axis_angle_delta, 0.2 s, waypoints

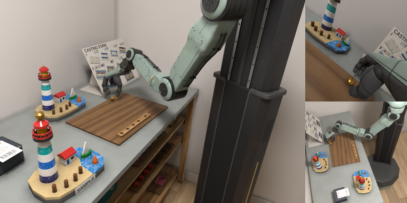R 150 -639 61, 0 0 -100, 50 -87 0, 45, tips 19 24 149, 31 89 150, 8 87 150, -13 49 80. Base. Camera 692 549 634, -51 -74 -43, -84 54 6

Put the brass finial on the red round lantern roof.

position: 0.3 0.1 -1.7; rotation: -0.20 -0.06 0.98 0.5; gripper: 3.8; thumb: 0.0 0.3 0.0; index: 0.0 -0.5 0.0; middle: 0.0 -0.3 0.0; ring: 0.0 0.0 0.0
base: 0.0 0.0 0.0
